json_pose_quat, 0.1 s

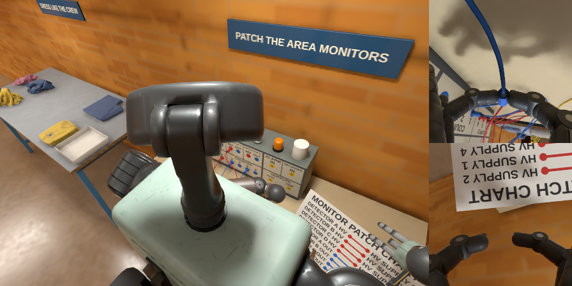R 427 -398 326, 56 -14 -82, 30 95 4, 26, tips 0 -23 129, 23 101 131, 0 21 130, -23 102 129. L 523 156 69, 24 53 -81, -96 24 -13, 9, tips 0 17 129, 23 -86 142, 0 -9 131, -23 -77 146. Base. Camera -86 -160 1071, 55 48 -68, 59 -80 -9
{"right": {"position": [0.427, -0.398, 0.326], "rotation": [0.301, 0.150, 0.941, -0.025], "gripper": 0.026, "thumb": [0.000, -0.023, 0.129], "index": [0.023, 0.101, 0.131], "middle": [0.000, 0.021, 0.130], "ring": [-0.023, 0.102, 0.129]}, "left": {"position": [0.523, 0.156, 0.069], "rotation": [0.275, -0.600, 0.739, 0.137], "gripper": 0.009, "thumb": [0.000, 0.017, 0.129], "index": [0.023, -0.086, 0.142], "middle": [0.000, -0.009, 0.131], "ring": [-0.023, -0.077, 0.146]}, "base": [0.000, 0.000, 0.000]}

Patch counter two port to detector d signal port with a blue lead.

{"right": {"position": [0.432, -0.377, 0.326], "rotation": [0.300, 0.163, 0.939, -0.028], "thumb": [0.000, -0.024, 0.129], "index": [0.023, 0.103, 0.129], "ring": [-0.023, 0.103, 0.129]}, "left": {"position": [0.527, 0.161, 0.120], "rotation": [0.280, -0.550, 0.777, 0.125], "gripper": 0.000, "thumb": [0.000, 0.001, 0.119], "index": [0.023, -0.088, 0.140], "middle": [0.000, 0.013, 0.115], "ring": [-0.023, -0.076, 0.146]}}
